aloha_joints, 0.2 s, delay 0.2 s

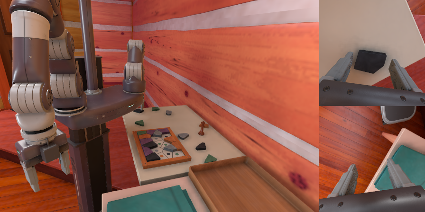R joints 38 18 11 123 0 29 -37, 305 -381 252, -1 0 -100, 1 100 0, 65. L joints 129 41 50 67 -4 26 -26, -188 482 44, 1 -7 -100, -99 -16 0, 80. Torso joints 884. Base. Camera 731 -504 614, -53 76 -38, 80 59 5
[2.254, 0.713, 0.868, 1.173, -0.074, 0.451, -0.454, 0.85, 0.663, 0.307, 0.188, 2.145, -0.007, 0.509, -0.648, 0.69, 0.884, 0.000, 0.000, 0.000]

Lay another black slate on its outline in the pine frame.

[2.252, 0.753, 0.869, 1.150, -0.076, 0.432, -0.449, 0.85, 0.663, 0.307, 0.188, 2.145, -0.007, 0.509, -0.648, 0.69, 0.884, 0.000, 0.000, 0.000]
